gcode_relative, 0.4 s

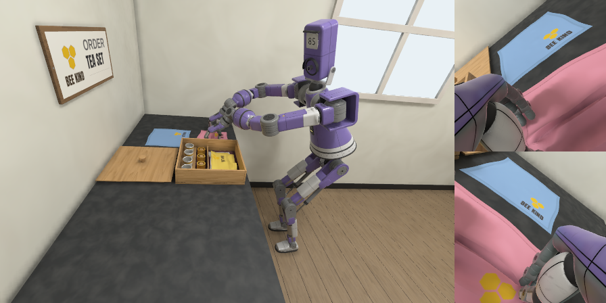R 616 -279 25, 0 0 -100, 100 -3 0, 0, tips 15 37 124, 21 50 125, 5 47 125, -13 47 122. L 628 -96 31, 1 2 -100, -100 3 -1, 43, tips 15 -18 124, 21 -76 125, 4 -76 125, -13 -76 122. Base. Camera 715 1122 648, -13 -86 -49, -99 10 10

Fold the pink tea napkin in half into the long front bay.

T2 G91 G1 X0.2 Y0.7 Z-10.5 A0.5 B-0.1 C0.0 S43.7
